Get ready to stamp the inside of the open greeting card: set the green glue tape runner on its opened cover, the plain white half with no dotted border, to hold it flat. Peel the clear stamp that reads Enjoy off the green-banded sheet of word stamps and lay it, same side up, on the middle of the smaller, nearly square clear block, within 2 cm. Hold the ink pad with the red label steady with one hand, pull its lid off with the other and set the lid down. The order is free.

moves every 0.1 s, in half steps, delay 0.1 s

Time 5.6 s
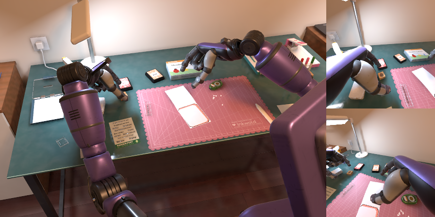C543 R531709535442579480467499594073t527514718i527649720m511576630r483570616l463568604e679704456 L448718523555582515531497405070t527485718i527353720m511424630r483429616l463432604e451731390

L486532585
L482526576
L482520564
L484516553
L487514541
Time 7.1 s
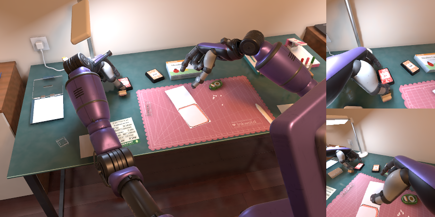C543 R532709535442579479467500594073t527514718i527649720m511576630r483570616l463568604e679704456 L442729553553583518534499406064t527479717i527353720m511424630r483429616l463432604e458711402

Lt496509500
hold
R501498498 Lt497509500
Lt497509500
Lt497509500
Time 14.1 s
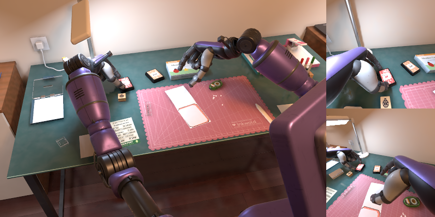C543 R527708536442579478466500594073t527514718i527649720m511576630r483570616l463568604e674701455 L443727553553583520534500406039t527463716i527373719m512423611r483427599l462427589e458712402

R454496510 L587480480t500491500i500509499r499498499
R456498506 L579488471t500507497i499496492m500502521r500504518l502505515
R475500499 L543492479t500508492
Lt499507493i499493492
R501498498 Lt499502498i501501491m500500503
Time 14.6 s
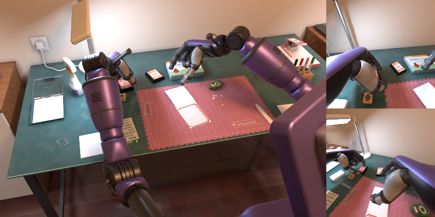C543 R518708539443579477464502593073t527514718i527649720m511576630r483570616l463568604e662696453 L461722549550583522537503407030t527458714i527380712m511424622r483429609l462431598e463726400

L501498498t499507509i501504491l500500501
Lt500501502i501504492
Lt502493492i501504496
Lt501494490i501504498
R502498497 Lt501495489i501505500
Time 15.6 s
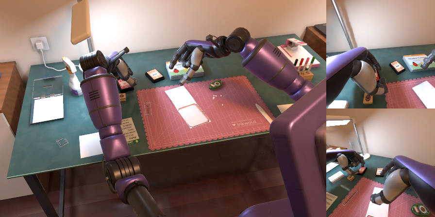C543 R517708539442579480467500594073t527514718i527649720m511576630r483570616l463568604e664697454 L461722549553583519534500406023t529455696i530388698m511424630r483429616l462432604e463722401

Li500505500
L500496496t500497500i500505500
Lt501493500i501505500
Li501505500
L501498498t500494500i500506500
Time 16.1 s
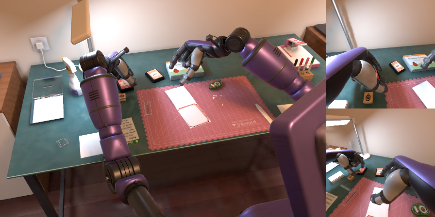C543 R517708539442579480467500594073t527514718i527649720m511576630r483570616l463568604e664697454 L461722548553583519534500406015t529451696i530395698m511424630r483429616l462432604e463722401

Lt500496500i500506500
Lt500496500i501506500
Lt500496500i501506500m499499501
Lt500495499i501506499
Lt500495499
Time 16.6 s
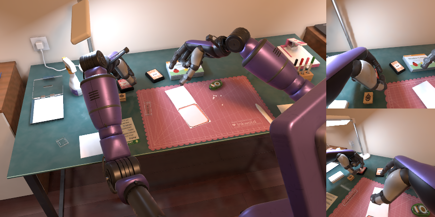C543 R517708539442579480467500594073t527514718i527649720m511576630r483570616l463568604e664697454 L461722548553583519534500406002t529442696i532403699m511424629r483429616l462432604e463722401

Lt500495500
Lt500498501i500494500
Lt500507500i499485499m499500500
Lt499517502i498485499
Lt499520505i496476510
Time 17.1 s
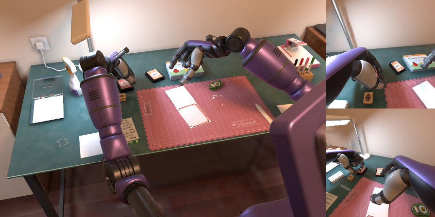C543 R517708539442579480467500594073t527514718i527649720m511576630r483570616l463568604e664697454 L461722548553583519534500406000t529438696i532400698m510424630r483429616l462432604e463722401

Lt498518515i496474522
Lt498522518i497473518
Lt498525513i499483507
Lt499521506i500487501
Lt500510501m501500500
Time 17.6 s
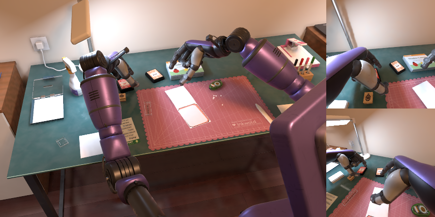C543 R517708539442579480467500594073t527514718i527649720m511576630r483570616l463568604e664697454 L461722548553583519534500406055t527474717i527361719m510424630r483429616l462432604e463722401

Lt502503500i499496501
Lt500500499
Lt499500500i499500500
hold
L495498501
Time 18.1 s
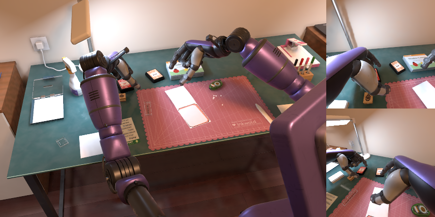C543 R517708539442579480467500594073t527514718i527649720m511576630r483570616l463568604e664697454 L461722548553583519534500406069t527484717i526353720m510424630r483429616l462432604e463722401

L486500508
L480500514
L477498514
L476498513502496501500
L474500512
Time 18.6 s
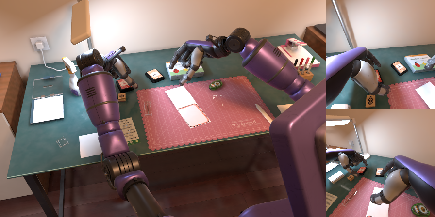C543 R517708539442579480467500594073t527514718i527649720m511576630r483570616l463568604e664697454 L457723551554583517532499405069t526484718i526353719m510424630r483429616l462432604e462716403

L473504509
L473504507503494502500
L471502501
L472502497502496504500
L471504494
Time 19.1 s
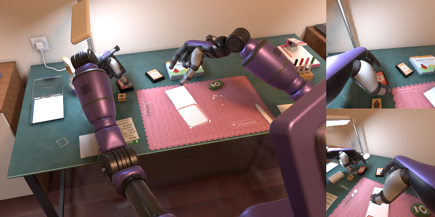C543 R517708539442579480467500594073t527514718i527649720m511576630r483570616l463568604e664697454 L450724554553583519534499406069t526484718i526353719m510424630r483429616l462432604e461711404

L473506491501498503500
L477506488
L480504488
L487500490
L494498494499500502500
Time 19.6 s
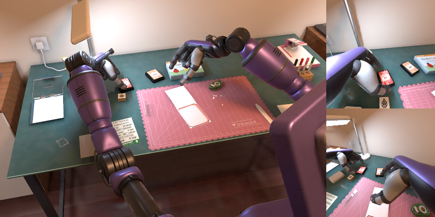C543 R517708539442579480467500594073t527514718i527649720m511576630r483570616l463568604e664697454 L442726553552583519535500406069t526484718i526353719m510424630r483429616l462432604e458711402

hold
hold
hold
hold
L502496497
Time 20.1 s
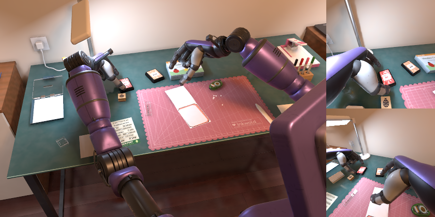C543 R517708539442579480467500594073t527514718i527649720m511576630r483570616l463568604e664697454 L442726553551584519535500406069t526484718i526353719m510424630r483429616l462432604e458710402

L503494495
hold
hold
hold
L513510501499500506500
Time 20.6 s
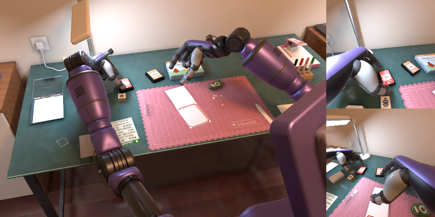C543 R517708539442579480467500594073t527514718i527649720m511576630r483570616l463568604e664697454 L442726552551584519535500406069t526484718i526353719m510424630r483429616l462432604e458711402

L525522506496498514500
L536524510494498517500
L538516511494500517500
L536506510493502519500
L534498509493502519500
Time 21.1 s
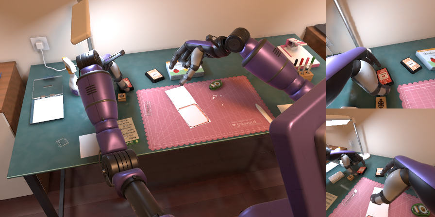C543 R517708539442579479467500594073t527514718i527649720m511576630r483570616l463568604e664697454 L447732554541590516537500407069t526484718i526353719m510424630r483429616l462432604e462714403

L524496507492500521500
L515498502492500521500
L502500497492502521500
L491498492494502522500
L481498489494500522500
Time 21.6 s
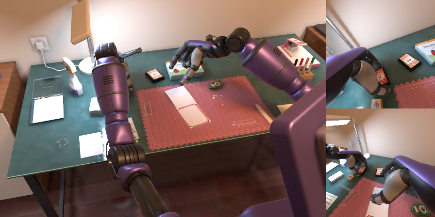C543 R517708539442579479467500594073t527514718i527649720m511576630r483570616l463568604e664697454 L451733556523597508536500407069t526484718i526353719m510424630r483429616l462432604e467709407

L478498486492500521500
L478500489491502518500
L480502490493502515500
L489502491498500508500
L493504493
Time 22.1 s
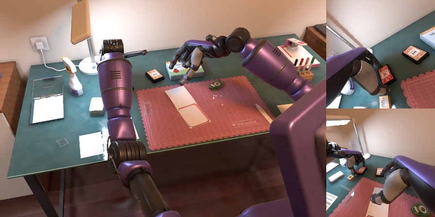C543 R517708539442579480467500594073t527514718i527649720m511576630r483570616l463568604e664697454 L444733553505600501535499407069t526484718i526353719m510424630r483429616l462432604e467705408

hold
hold
hold
Lt500495500i500505500
hold
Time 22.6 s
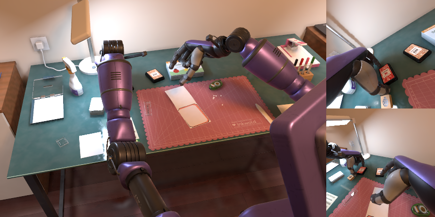C543 R517708539442579480467500594073t527514718i527649720m511576630r483570616l463568604e664697454 L443734553504600502536500407069t526484718i526353719m510424630r483429616l462432604e466706408

Li500505500
Lt500496500i500505500
Lt500496500i500505500
Lt500501500i500501500
Lt500495500i501505500m500500498r500500498l501500499
Lt500489499i501511499m501501494r500500495l501499495
Lt501484499i502516499r500500495
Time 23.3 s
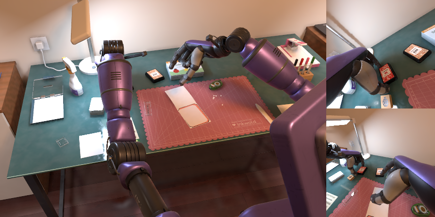C543 R517708539442579480467500594073t527514718i527649720m511576630r483570616l463568604e664697454 L443734553504600502536500407062t526479718i526358719m511424629r483429616l463432604e466706408

Li501515499m500500494r500500495l501499496
Lt501483499i501517499m500500494r500499495l501499496
Lm500500494r500499495l501499496
Lm500500495r500499495l501499496
Lm500500495r499499495l500499496
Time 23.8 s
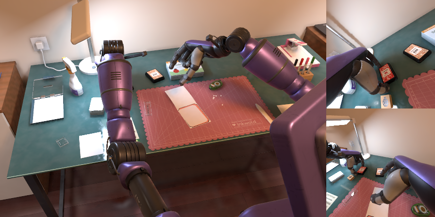C543 R517708539442579480467500594073t527514718i527649720m511576630r483570616l463568604e664697454 L443734553504600502536500407059t526477718i526360719m511424620r483429608l463430597e466706408

Lm500500495r499499495l500499496
R500500500499500502500 L502498497m500499496r499499495l500499496
R499502502499500506500 L502494497
R499504506498500508500 L502486497m500498498r500498498l500498498
R500504507498500508500 L502478497
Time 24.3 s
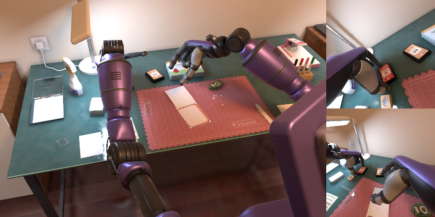C543 R517708539440578479466500594073t527514718i527649720m511576630r483570616l463568604e664698454 L443734553504600502536500407059t526477718i526360719m511423612r482428600l462428590e466706408

R499502506496500510500 L508468498m500498498r500497499
R499502506498500511500 L519462500
R499504506498500511500 L540462503
R499504506496500510500 L561466504
R500504504496502510500 L578476491
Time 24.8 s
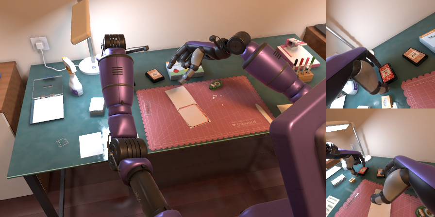C543 R516709542435572476465500594073t527514718i527649720m511576630r483570616l463568604e664702453 L447726553504600502536500407061t526477718i526360719m511421610r483425598l462426589e468702409

R499504506496502510500 L587486473
R499504506499502509500 L586494459
R497502505499500509500 L580496453496502500500
R493504500498502508500 L572496450492504498500e517516503
R484510492 L563494454
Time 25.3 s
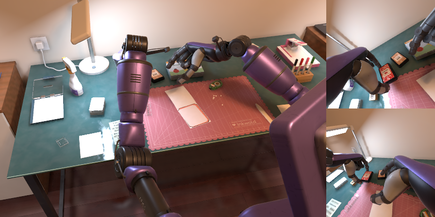C543 R515711544430566474465500594073t527514718i527649720m511576630r483570616l463568604e663706452 L469723546502600505537504407061t526477718i526360719m511421610r483425598l462426589e472716408

R470518484e474500493 L553496460
R459524479e475486494 L549498466
R456526480e476478497 L540498473
R456526480e474476496 L530496478
R460526480e474478496 L521496485
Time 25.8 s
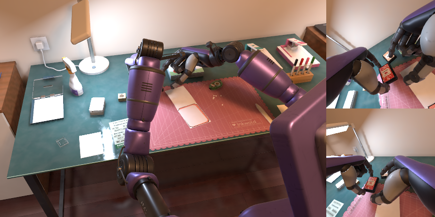C543 R506716541428564473465501594073t527514718i527649720m511576630r483570616l463568604e661704452 L483722536502600504536503407061t526477718i526360719m511421610r483425598l462426589e473723406

R465518484502502501500e471480494
R475514487e469486493
R482510491e472490492
R489506491e474494493
hold
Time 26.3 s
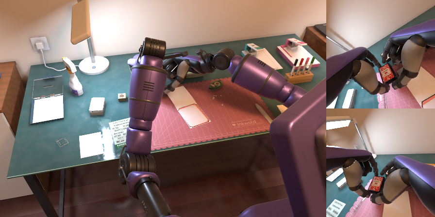C543 R497722538428564473465500594073t527514718i527649720m511576630r483570616l463568604e658699452 L486722534503600501535500406061t526477718i526360719m511421610r483425598l462426589e475722407

hold
hold
hold
R499500497t500504500i500496500
R501502498e475498492
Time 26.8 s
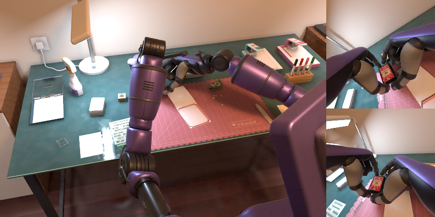C543 R496723537428564474465500594073t527514718i527649720m511576630r483570616l463568604e659698452 L486722534503600501535500406061t526477718i526360719m511421610r483425598l462426589e475722407

Rt500504500i500496500e478494494
R502496497t500504500i500496500
R502498497t500504500i500496500
Rt500504500i500495500
Rt500504500i500495500
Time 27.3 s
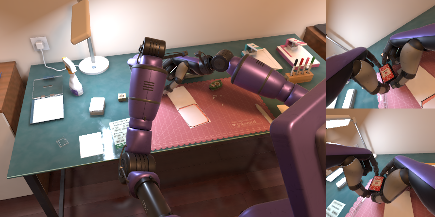C543 R496724538428564474465500594063t527520718i527643720m511576630r483570616l463568604e659697452 L486722534503600501535500406061t526477718i526360719m511421610r483425598l462426589e475722407

Rt499500500i500499500
Rt500506500i500494500m500500497r500500498l500500498
Rt501513499i501487499m500499494r500500495l501500495
Rt501518498i501482498r500500495l501501495
Rm500500494r500500495l501501496
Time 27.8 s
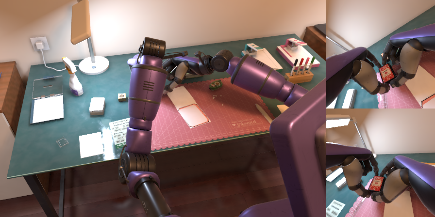C543 R496724538428564474465500594059t527523718i527640720m511576626r483570612l463568601e659697452 L486722534503600501535500406061t526477718i526360719m511421610r483425598l462426589e475722407

Rt500519498i501480498m500500494r500501495l501501496 Lt501487499i501512499
Rm500500495r500501495l501501496 Lt500496500i500504500
Ri502481498m500500495r500501495l501501496 Lt500501500i500499500l500500501
Rt501519498m500500495r499501495l500501496 Lt500502500i500498500l500500501
Rm500500495r499501495l500501496 Lt500503500i500497500l501500500
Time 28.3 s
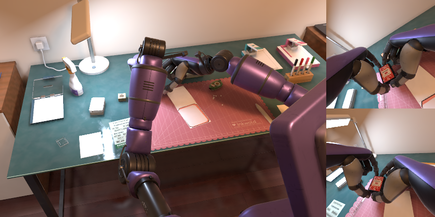C543 R496724538428564474465500594059t526523718i526640719m511576617r483571604l463571594e659697452 L486722534503600501535500406063t526479718i526359720m511421610r483425598l461426589e475722407

Rm500501495r499501496l500501497 Lt500503500i500496500l501500499
Rr500502497l500502497 Lt500503500i500497500
Rm500502497r500502498 Lt500501500m500502508r500500505l500500504
Lm500501510r500501507l501504509
Rm500502499r499503499 Lm500501510r500502506l502506508
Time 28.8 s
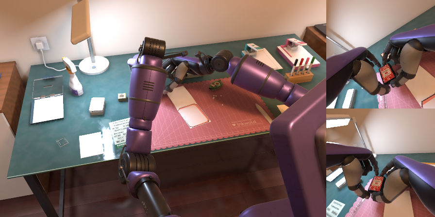C543 R496724538428564474465500594060t526523718i527640719m511578610r483573599l462573589e659697452 L486722534503600501535500406068t526483718i526355720m511423615r483425601l461427592e475722407

L502500497t500499500m500500510r500504509l501503507
L502510497m500501509r500503508l500499505
L499520497m500501507r500503506l500499505
L499516497r500500504l501500503
L501506498
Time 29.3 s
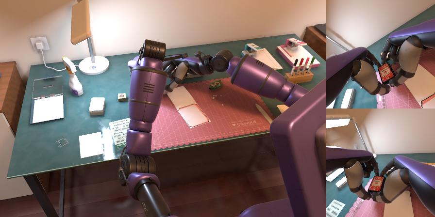C543 R496724538428564474465500594060t526523718i527640719m511579610r482575598l462573589e659697452 L486726534503600501535500406066t526482718i526355720m511424629r483430613l462431603e474724406

Ll501501501
L501496498
Lt500496500i500504500
Li500505500
L501496498t500501500i500505500
